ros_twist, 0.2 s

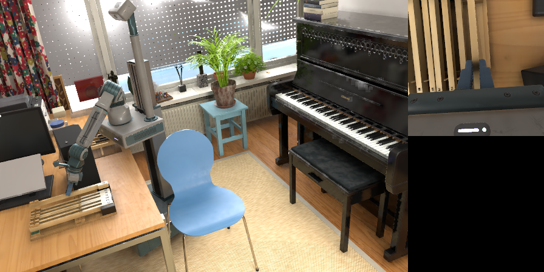R 581 368 88, 43 -15 -89, -33 -94 0, 11. Base. Camera 931 1999 1039, -54 -71 -44, -75 65 -12

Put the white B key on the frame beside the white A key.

twist: {linear: {x: 0.001, y: 0.001, z: -0.024}, angular: {x: 0.00, y: 0.00, z: 0.00}}
gripper: {position: 0.000}
cmd_vel: {linear: {x: 0.000, y: 0.000}, angular: {z: 0.00}}
